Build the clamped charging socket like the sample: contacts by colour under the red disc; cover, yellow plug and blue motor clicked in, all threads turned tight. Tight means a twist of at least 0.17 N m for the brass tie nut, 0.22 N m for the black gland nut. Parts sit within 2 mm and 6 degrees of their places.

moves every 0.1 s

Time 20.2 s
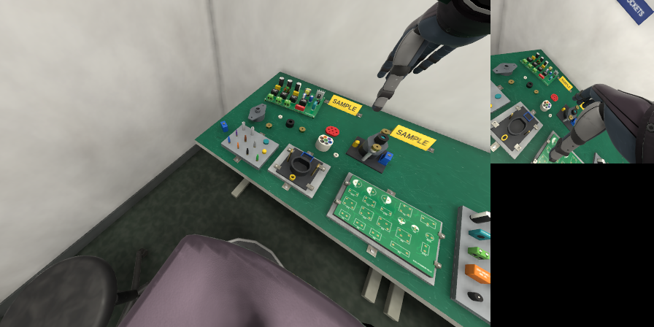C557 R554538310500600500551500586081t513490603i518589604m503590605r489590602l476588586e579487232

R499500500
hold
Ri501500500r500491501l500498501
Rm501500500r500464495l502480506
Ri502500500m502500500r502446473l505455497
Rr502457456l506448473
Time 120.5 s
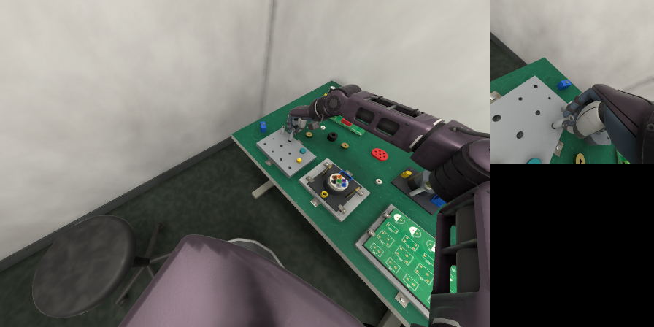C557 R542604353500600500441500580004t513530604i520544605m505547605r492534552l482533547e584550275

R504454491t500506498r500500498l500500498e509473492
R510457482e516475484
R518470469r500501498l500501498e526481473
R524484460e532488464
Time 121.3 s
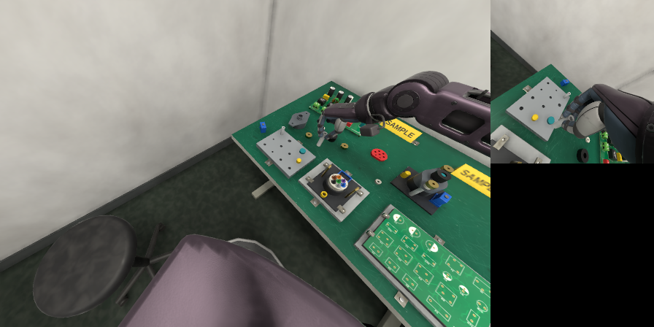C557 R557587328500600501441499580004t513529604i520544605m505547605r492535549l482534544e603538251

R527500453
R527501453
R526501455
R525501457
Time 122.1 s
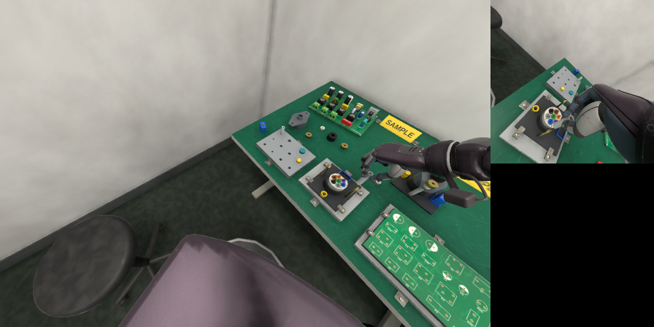C557 R576588297500600501441499580004t513529604i520544605m505547605r492535549l482534544e613542217

R503504495
hold
hold
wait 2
Ri499498499r500501499
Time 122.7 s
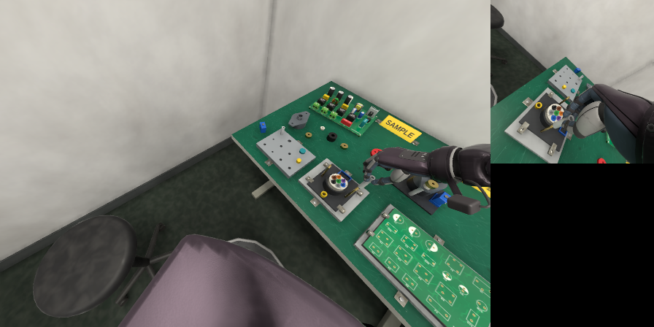C557 R577589296500600500441500580004t513529604i520544605m505547605r492535549l482534544e613542215

R498500499502500500500
R497501499503500499500
R497502499503500499500
R498503500
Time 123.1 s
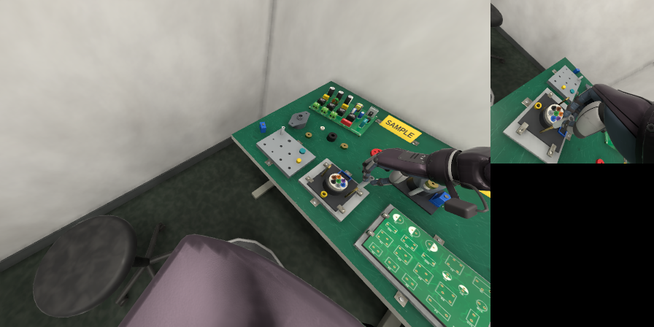C557 R576590296501600504441498580004t513529604i520544605m505547605r492535548l482534544e613543214

R499504500
R499504500
R499504500
R499504500
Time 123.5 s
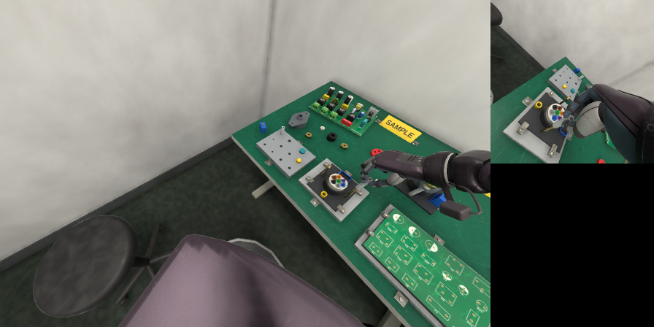C557 R576591295501600504441497580004t513529604i520544605m505547605r492535548l482534544e613544214

R499504500
R499505500
R499505500
R499504500t499507498i500499500m500495497l500501500
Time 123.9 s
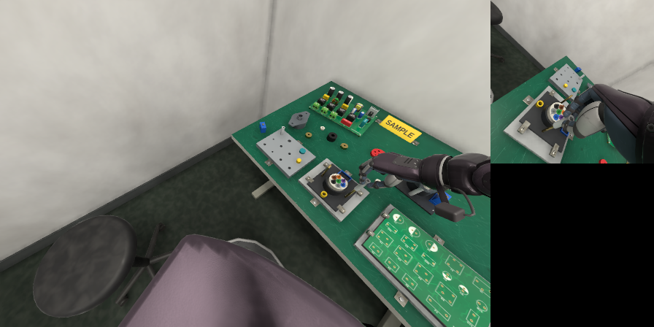C557 R576593295501600504441497580004t513529604i520544605m505547605r492535548l482534544e613544214

R499502500
hold
hold
R498507500
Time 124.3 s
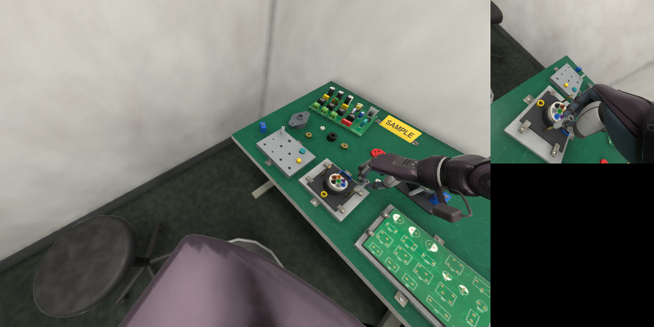C557 R576594295501600504441497580004t513529604i520545606m506547605r492536548l482535544e613545214

R498516500
R499522500
R499523501
R499522500
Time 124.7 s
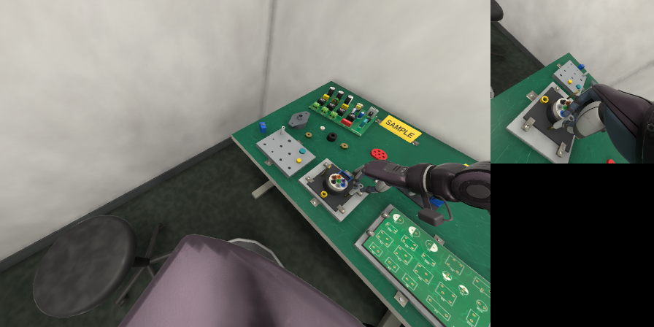C557 R576602296501600504440497580004t513529604i520545605m506547605r492536548l482535544e613548215

R499519500
R499513500
R499509500
R499505500
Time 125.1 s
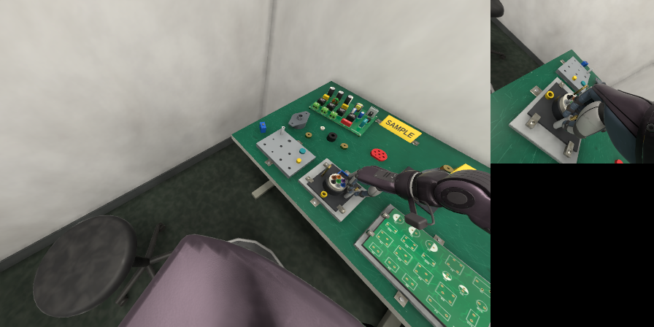C557 R576608296501600504440497580004t513529604i520545605m506547605r492536548l482535544e613550216

hold
hold
hold
Rt500503499m500497499
Rt501500500i500501500m500499500
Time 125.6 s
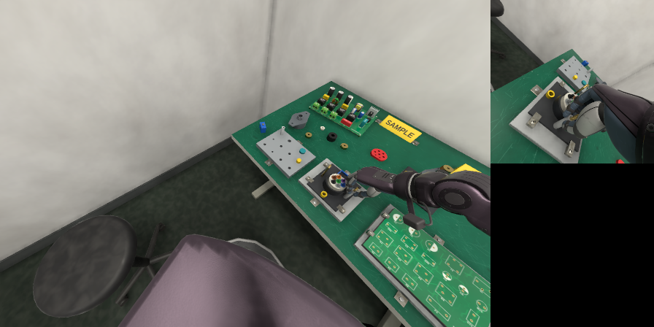C557 R576609296501600504441497580005t513529604i520545605m506548605r492536548l482535544e613550216

Rt500498500i500502500m500502500
Rt500496500i500505500m500504500
Rt499491500i501513500m500510500r500500501l500500501
Ri500512500l500498502
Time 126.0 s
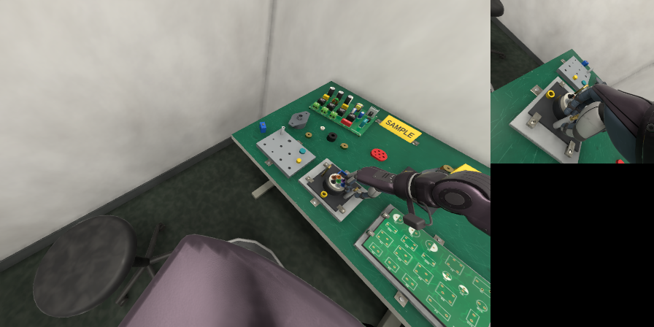C557 R576609296501600504441497580018t513522604i521553605m506554605r492536549l481535544e613550216

Rt500497500i500508500r500498505l500499502
Ri499502500m500504500l501498503
Rr500500503
Rr500500503l501499502
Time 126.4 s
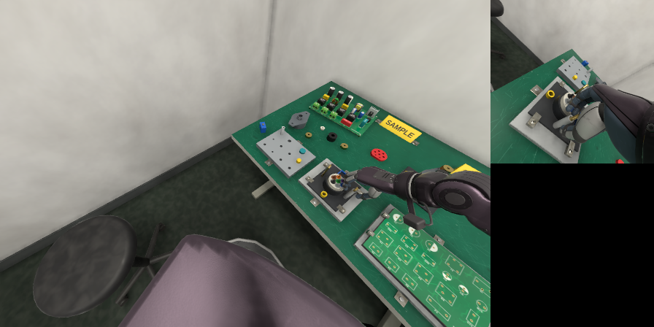C557 R576608296501600504441497580024t513521604i520558605m506558605r492534553l482533548e613550216

R498494501r500500502
R498484501l500500502
R494475508500503500500r500500501e499487506
R487471520499508500500m500499500e499484520
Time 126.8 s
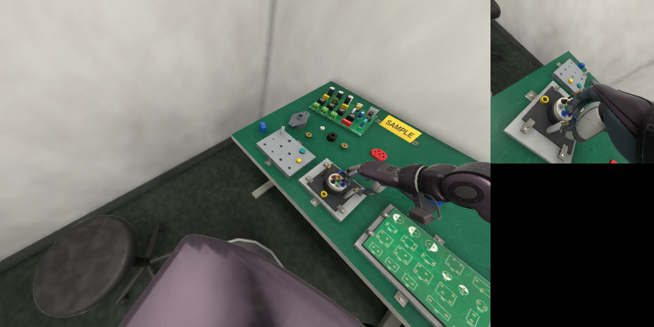C557 R575601298501600504443497582024t513521604i520557605m506559605r492534555l482532550e613548217

R478476534499511500500e497484536
R472487544499513500500e493487549
R469496549500514500500
R468500550500514500500
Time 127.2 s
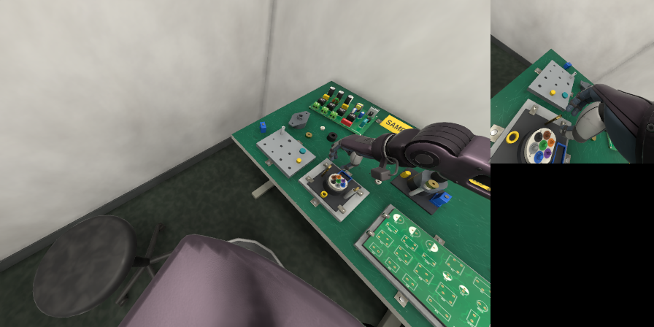C557 R564597315501600502459499591024t513521604i520557605m506558605r492534555l482532550e610542235

R468500549500513500500
R468500549500514500500
R468500549500514500500
R469500549500514501500e467500548
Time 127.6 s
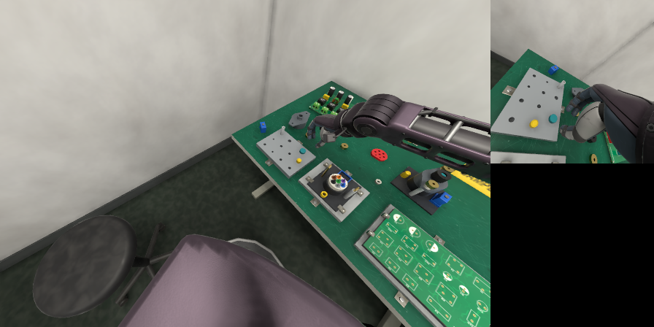C557 R551597335501600501477500597024t513521604i520557605m506558605r492534555l482532550e600543258

R469500549500514501500
R469500549500514500500
R470505547500514500500
R472515543500513500500
